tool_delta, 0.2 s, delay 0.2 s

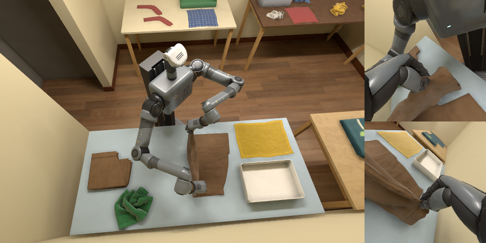R 100 1141 147, 1 100 0, 100 -1 8, 0, tips 15 39 125, 24 52 125, 6 51 126, -13 48 121. L 65 1043 498, -1 100 0, 100 1 1, 0, tips 18 -44 121, 25 -59 125, 6 -57 124, -13 -52 121. Base. Camera 1329, 0 88 47, 100 0 0

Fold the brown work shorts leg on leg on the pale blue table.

R501503503500501500500t507539480i498476488m500488493r500500499 L500507519500500500500t503477489i498520492m500508496r500500500 B500500500
